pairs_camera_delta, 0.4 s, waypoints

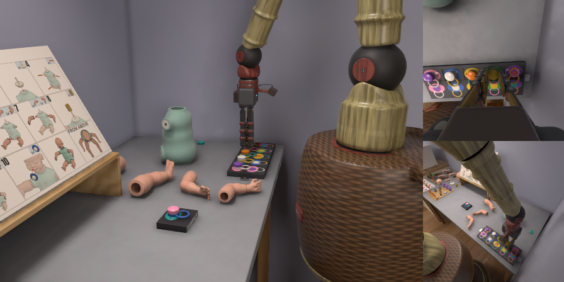R 124 -6 1337, 2 96 29, 27 -28 92, 25. Base. Camera 437, -1 -96 -29

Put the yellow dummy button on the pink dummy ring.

position x=+0 y=+3 z=+2 rotation rx=+0.0 ry=+0.8 rz=+0.3 grip=-10 | base forward=+0 left=+0 turn_left=+0.0
